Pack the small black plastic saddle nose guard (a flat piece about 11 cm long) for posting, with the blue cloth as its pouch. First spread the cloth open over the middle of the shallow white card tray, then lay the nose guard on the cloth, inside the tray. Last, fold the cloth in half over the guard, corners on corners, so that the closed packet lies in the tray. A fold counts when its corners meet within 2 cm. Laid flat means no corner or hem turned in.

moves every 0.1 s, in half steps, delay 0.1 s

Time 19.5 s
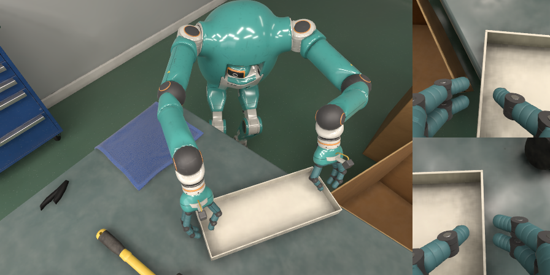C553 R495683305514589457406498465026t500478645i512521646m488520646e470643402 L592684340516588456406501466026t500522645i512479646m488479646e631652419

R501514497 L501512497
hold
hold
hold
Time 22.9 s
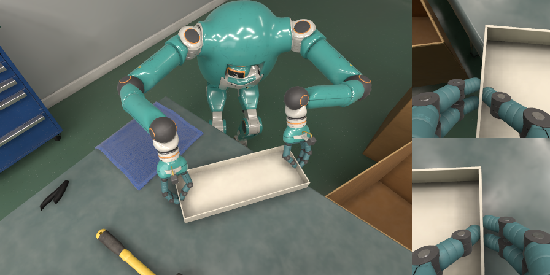C553 R474684334512589456405498469000t500493645i512509646m488508646e427650421 L572685365515588455405500470000t500508645i512492646m488492647e631650419

R474498537500502500500 L476500531e497482497
R486500519 L487500516
L498500505502502499500
R500500500
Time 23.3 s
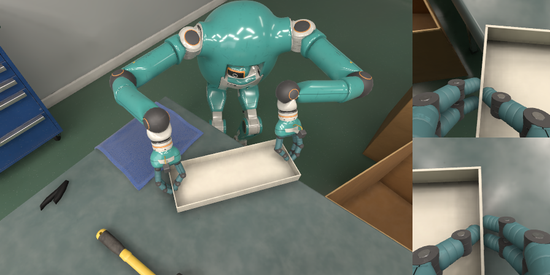C553 R470684339512589456405498470000t500492645i512508646m488508646e422649425 L568685369514588455404501471000t500508645i512492646m488492647e630647419

hold
Rt500506497i500495498m500496498 Lt500494497i500505498m500505498
Rt500502499i500498499m500499499 L500500500t500498499i500502499m500502499
Rt500499500i500501500m500501500 Lt500501500i500499500m500499500
Rt500498500i500502500m500502500 Lt500502500i500498500m500498500
Rt500497500i500504500m500503500 Lt500503500i500496500m500496500
Rt500496500i500505500m500505500 Lt500504500i500495500m500495500
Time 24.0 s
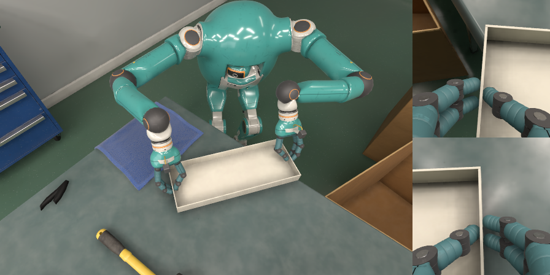C553 R470684339512589456405498470002t500490645i512510646m488510646e422649425 L569685369514588455404501471002t500510646i512491646m488490647e630647419

Rt500490500i500508500m500509500 Lt500510500i500491500m500491500
Ri500507500
hold
hold
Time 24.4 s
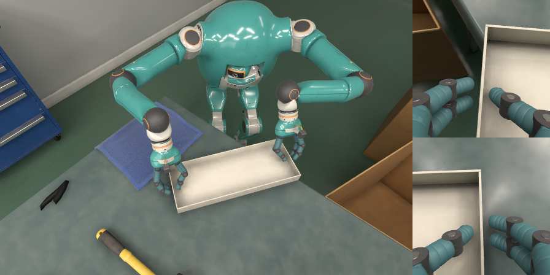C553 R470684339512589456405498470020t500481645i512518646m488518646e422649425 L569685369514588455404501471020t500519646i512482646m488482647e630647419

hold
Li500499500
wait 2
R499484503 L499482503e503478501
R497470503 L498460505e503452501
R499474503 L493440509e501434502
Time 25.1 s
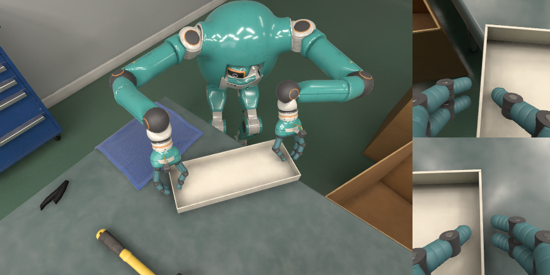C553 R470682339512589456405498470022t500480645i512519646m488519646e422647425 L568682370514588455404501471022t500520646i512481646m488481647e631642419

R499490503 L487432516t500504500i500496500m500496500e494432502
R499484503 L465434530502498499500t500505500i500495500m500495500e473422498
R497470503e501494497 L443444545503498497500e452412494
R495464504 L428452555502498495500e435408499
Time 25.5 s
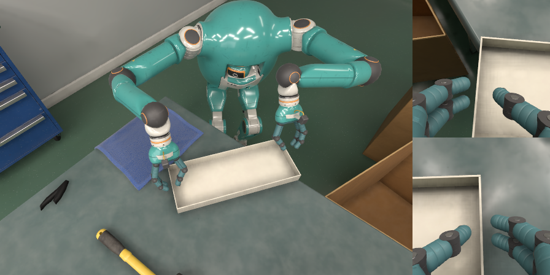C553 R470678340512589456405498470022t500480645i512519646m488519646e422646425 L565670374515588456404501470027t500523646i512479646m488479647e628630419

R493468505t500495500i500505500m500505500 L422460558501496493500e421412502
R480476504499494503500 L418464557503496492500e412420506
R465488504498490505500i500505500 L412474555504498494500e406438508
R458494502498490505500 L407486547502498495500e398464505
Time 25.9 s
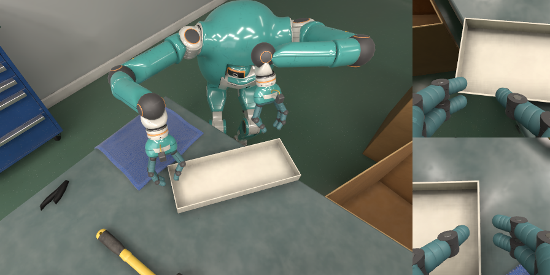C553 R467671341512589456406497467029t500476645i512522646m488522646e421644427 L546660387521588458406508468032t500525646i512476646m488476647e606608420

R457496500498490505500 L403498537502498495500e395486502
R455500501499490507500 L401512527503498497500
R453504502499490507500 L401522521
R452508500496488506500 L402532514501500497500
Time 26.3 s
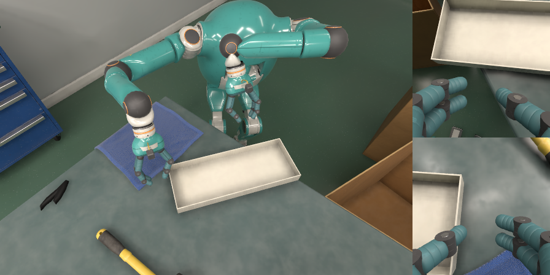C553 R458671341511589456408492461032t500475645i512524646m488524646e418643430 L527660395525588459406511467032t500525646i512476646m488476647e588606420

R454506499496488506500 L402538510
R461506501498492505500 L403542507500500500500
R470504501500494504500 L408540503500500500500
R474504500500494504500 L424534503
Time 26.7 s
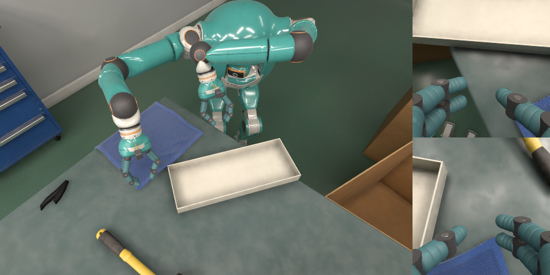C553 R448672341511589455412487454032t500475645i512524646m488524646e414642435 L503669397527588460407513466032t500525646i512476646m488476647e560614425

R476504499497494503500 L443526504500500500500
R485502500 L470514501
L491504499
hold
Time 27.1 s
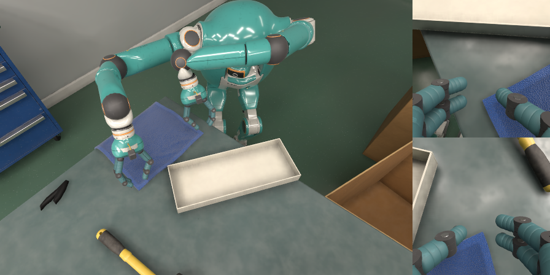C553 R443673341511588454414485451032t500475645i512524646m488524646e413641436 L493674398528588460407514466032t500525646i512476646m488476647e552618429

hold
R500508506 L494508500
R499520513 L489518500
R499530518 L482528499
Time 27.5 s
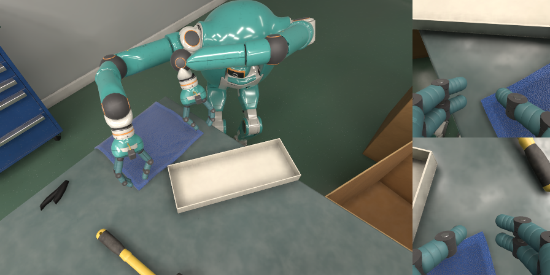C553 R443674342511588454414485451032t500475645i512524646m488524646e413641437 L493675398527588460407514466032t500525646i512476646m488476647e552618429

R498536520 L478536500
R496538523 L478538500
R496538523 L480536498
R499532518 L482530499
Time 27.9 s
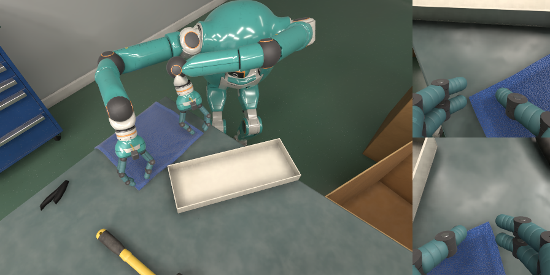C553 R443681346511588454414485451032t500475645i512524646m488524646e410641442 L489682398527588460407514466032t500525646i512476646m488476647e547623431

R499522513 L487522499
R499512507 L494512500
L498504501
R500500500
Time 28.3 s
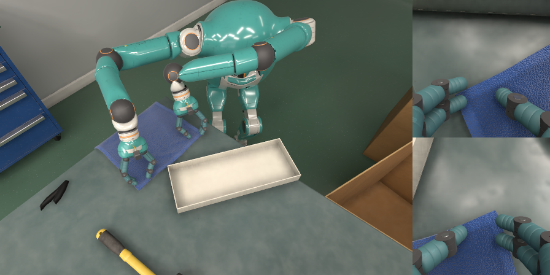C553 R443686349511588454414485451032t500475645i512524646m488524646e408640445 L486687398527588460407514466032t500525646i512476646m488476647e544627433

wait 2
R501502497 L501502497
R501504497 L501504497
R501506497 L503506497
R501508497 L503508497
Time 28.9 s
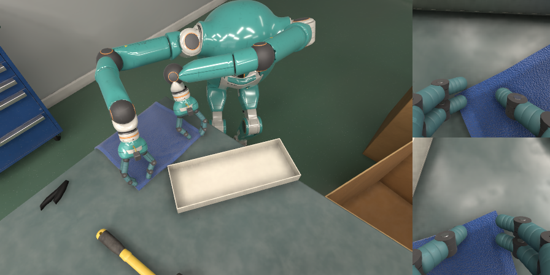C553 R443687349511588454414485451032t500475645i512524646m488524646e408641445 L486687397527588460407513466032t500525645i512476646m488476647e544627432

R500508496 L503508497
R500506496
Lt500501500m500499500
hold
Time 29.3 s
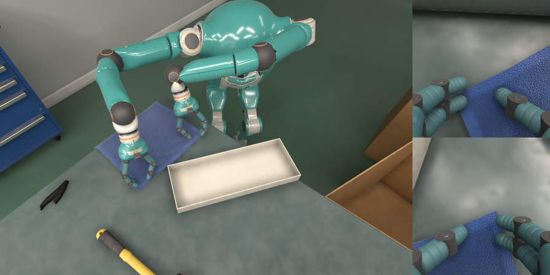C553 R443688348511588454414485451031t500475645i512524646m488524646e408641444 L486687397527588460407513466031t500525645i512476646m488476646e544627432

hold
Rt500499500
Lt500501501
hold
Rt500503500i500495500m500496500 Lt500497501i500505500m500504501
R502506499 L498508496500500496500t500496500
R505508502501500502500t500504500 L497508493501500493500t500495500
R506508504499500503500t500504500i500495500m500496500 L495508493503500492500t500495500i500505500m500506500
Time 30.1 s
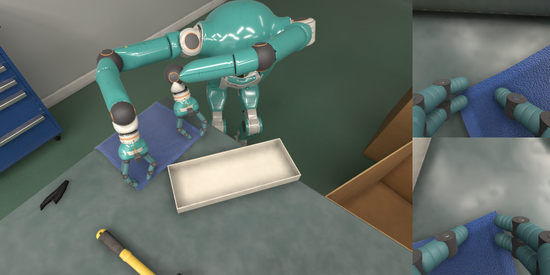C553 R443688348511588454414485451028t500477645i512521646m488522646e408641444 L486687397527587460407514466028t500523645i512479646m488477647e543628433

R505508502498500505500i500495500m500496500 L497508493t500496500i500505500m500507499
R503508503499500507500t500503501 L497508493502500495500t500496500m500507499
R506510504499500507500t500503501i500495500m500496500 L495508493503500492500t500496500i500505500m500507499
R504510505497500508500i500495500m500496500 L493508494504498490500t500497501i500505500
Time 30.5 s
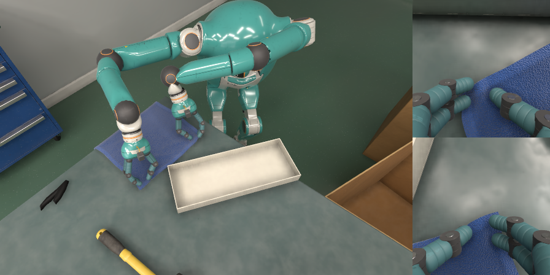C553 R444688349509588453415482451019t500482644i512516646m488519646e408641445 L485687396531587461408518467018t500517645i512484646m488481647e539630436

R504512505497500508500t500503501i500495500m500496500 L495508493503500490500t500497501i500505500m500506500
R502512506t500503501i500495500m500495500 L497508493502500495500t500497501i500505500m500505500
R502512506t500503501i500495500m500495500 L497508493501500497500t500497501i500505500m500505500
R502512504501500502500t500503501i500495500m500495500 L496506495t500497501i500505500m500506500
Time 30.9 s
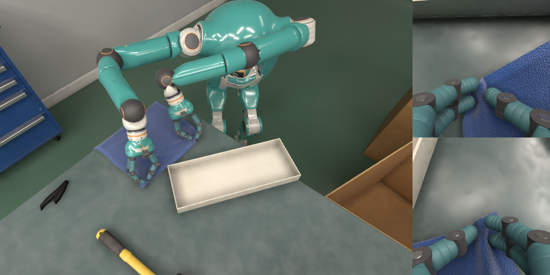C553 R446688350505587450416477452009t500488645i512511647m488516647e408641445 L484687395536586463409524467007t500512645i512489647m488486647e533634443

Rt500503501i500495500m500494500 L496506495t500497501i500505500m500502500
Rt500504501i500495500m500498499 L498508494t500496500i500505500m500502499
R500514500t500504500i500495500 Lt500495500i500505500
R500514500t500505500i500494500 Lt500495500i500506500
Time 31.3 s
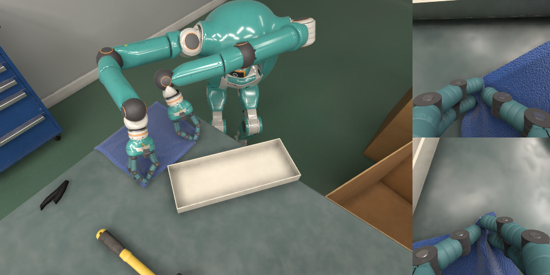C553 R446688350505586450416476452003t500491646i512507647m488515648e408640445 L483687394537586463409525467001t500508646i512494647m488486648e530636446

R498512501t500506497i500493497m500492498 Lt500495500
Rt500517491i500485492m500483494 Lt500498499i500502499
Rt500526483i500476486m500476489 Lt500488494i500510495m500512496
Rt500528482i500475486m500477489 Lt500478487i500518490m500520492
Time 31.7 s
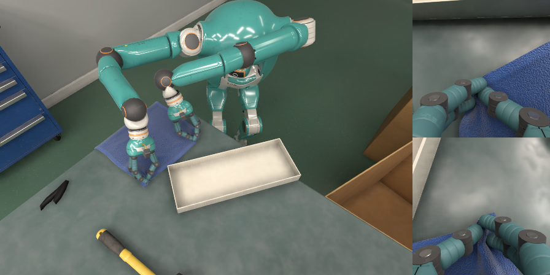C553 R446688351505586450416476452000t500493645i512506648m488512646e408640446 L483687394537585463409525467000t500505646i512498648m488486647e530636446

Lt500472481i500523486m500525488
Rt500526483 Lt500475483
Ri500478487 L497504499499500503500
R497500503503504501500 L496494500500502511500i500520488
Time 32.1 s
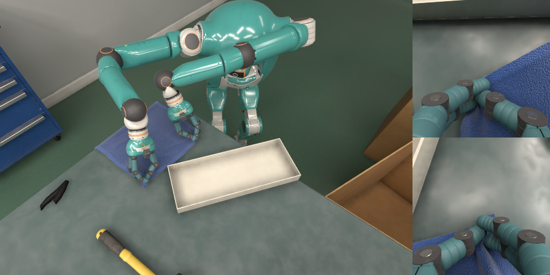C553 R446688350504586450416476452000t500495644i512503646m488510645e408640445 L484688394537585463409525467000t500501644i512501646m488488646e530636446

R494488507503506501500 L494482502501506519500
R492470507501510502500 L496468506502510527500
R490456508501512502500 L497456510502512532500
R490454508502512504500 L499454509503512533500
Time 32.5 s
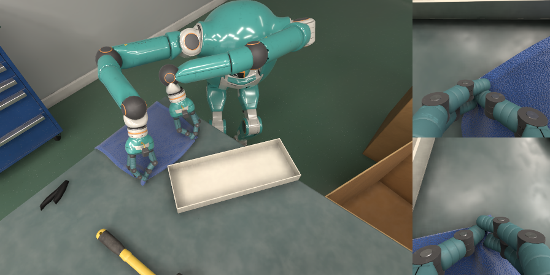C553 R445685352501587450414476455000t500495644i512503646m488509645e408639446 L482684394524590463405513471000t500501644i512502645m488488646e541627435

R490456506502512504500 L497456510504510535500
R490456506502512504500 L497456510504510535500
R490454508501514502500 L499456507503512533500
R491454510501512502500 L499456507503512533500
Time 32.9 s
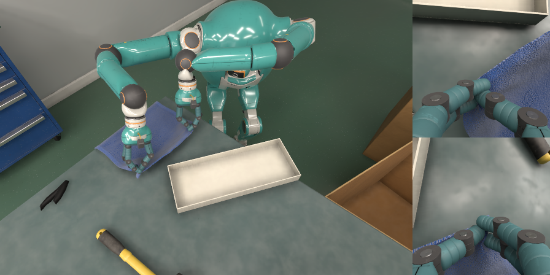C553 R443675353495587451411474463000t500495644i512503646m488509645e408636445 L481674397497593463403488479000t500501644i512502645m488488646e558619425

R490454508502512504500 L499454509504512535500
R492452507500512504500 L501452508501512534500
R496446510498514501500 L503446507499514530500
R495426515492514490500 L505426511492520516500
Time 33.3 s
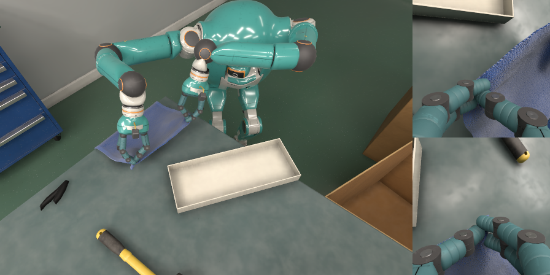C553 R440663355488587452408472473000t500495644i512503646m488509645e409634444 L480662399467588466409461488000t500501644i512502645m488488646e577617418

R497406519484516483500 L505406513484524502500
R496396523482516482500 L507396517480524498500
R500396522484516481500 L512398513480524498500
R506398519483516479500 L515398511480524498500
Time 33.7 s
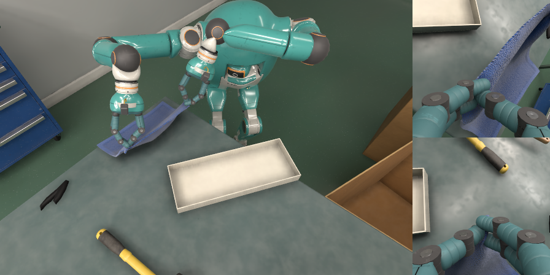C553 R440642359492582444403481487000t500495644i512502646m488509645e408628448 L482642401457582463410458509000t500501644i512502645m488489646e581607421

R508400519481516480500 L519400510479524496500
R514404523481516480500 L529402508477526496500
R526410522481516480500 L542408502477526496500
R540422518482512483500 L556418494479518496500
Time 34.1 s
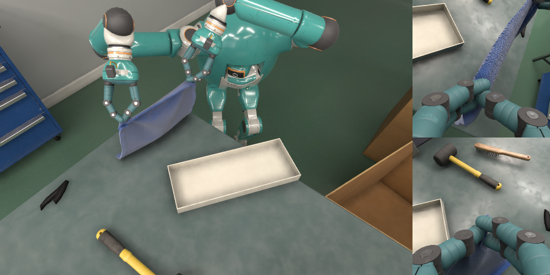C553 R442623363496576435400494499000t500495644i512502646m488509645e409625448 L486622403453578459412463530000t500501644i512502645m488489646e585600424

R549434519487506488500i500488493 L567432490482510492500
R560446519490500496500i500490494 L581446486485504489500e559472517
R568458518491496499500e527482465 L590458483487498488500
R574472513492494501500e523474478 L596472476487496488500
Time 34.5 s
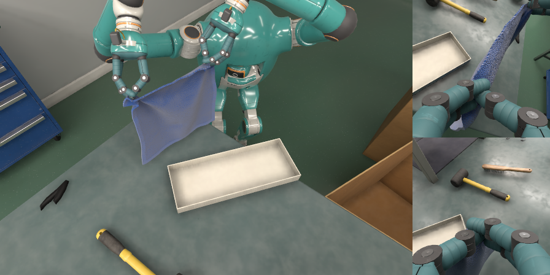C553 R452607367499568427400503504000t500497644i512493642m488510645e414624440 L500607401453574452414473543000t500501644i512502645m488489646e597594427

R574482513494494502500e521474483 L598482475487496490500
R576490512494494502500e524476479 L602490474489494489500
R575492510494494500500e524478479 L601492472489494489500
R571500505497492497500e523486478 L593500469489494489500
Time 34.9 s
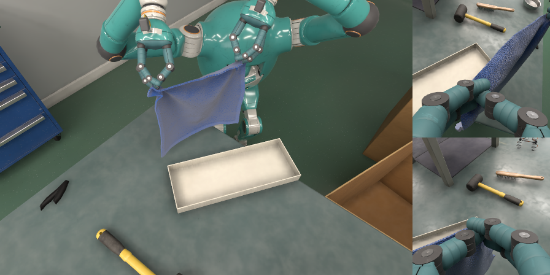C553 R471602370502564423400502499000t500497644i512493642m488510645e421617433 L525601394461572443411485542000t500501644i512502645m488489646e616594430

R564510498501490493500 L583514466489494489500
R547528483511488485500 L558530463494494491500
R529542471520488479500 L534544462
R515556457521490483500 L519556456501494497500
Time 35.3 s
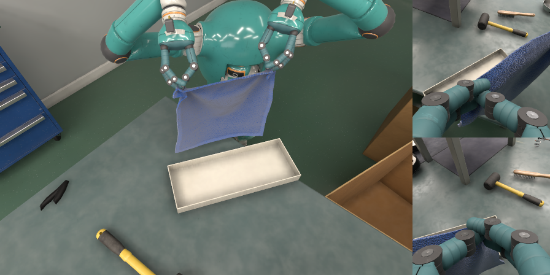C553 R483605369510565425401508493000t500497644i512493642m488509645e424617430 L540604388468571437408493540000t500501644i512502645m488489646e625597431

R515564446518492491500 L516566448503492497500
R520570438512496502500 L516572438505494496500
R521574431508500510500 L519574430507494495500
R523576428505502513500 L521574429509492494500
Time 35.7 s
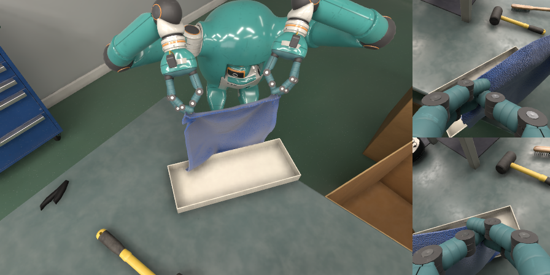C553 R487619359519574435402516490000t500497644i512493642m488510645e426623425 L544618376472573437407495536000t500501644i512502645m488489646e628605428

R521574429505502513500 L521574429507492495500
R521576431505502513500 L521576429507492495500
R522576433506502515500 L520576432508492493500e486530482
R519576436505502517500 L517574437508492488500e478522483
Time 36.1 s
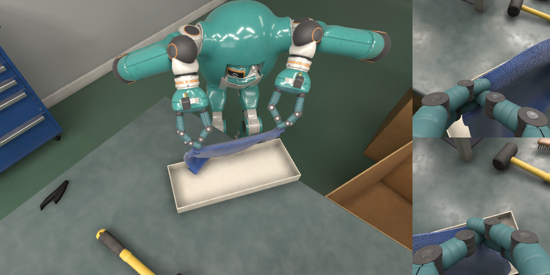C553 R492636343511578439401507491000t500497644i512493642m488510645e434629417 L549635361478577441405496530000t500501644i512502645m488489646e627614423

R518574439504500520500 L516572439506490483500
R519576440505498522500 L515574442507488480500
R520576442506498521500 L515576442506488478500
R519576445506498521500 L516576444506490478500
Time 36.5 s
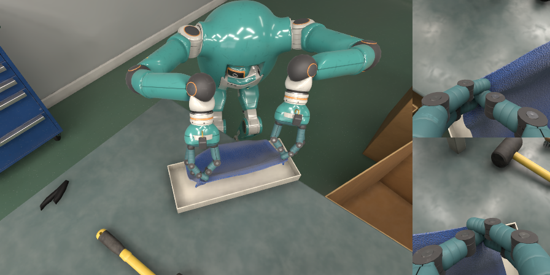C553 R496653330499582442401492491000t500497643i512493642m488510645e445634409 L553651347492583444403506523000t500501644i512502645m488489646e620619419

R517576446506498519500 L516574444506490478500
R517574446505500517500 L514572445508490482500
R516570448506500515500 L515570446507492486500
R515564451507502508500 L516564450508494493500
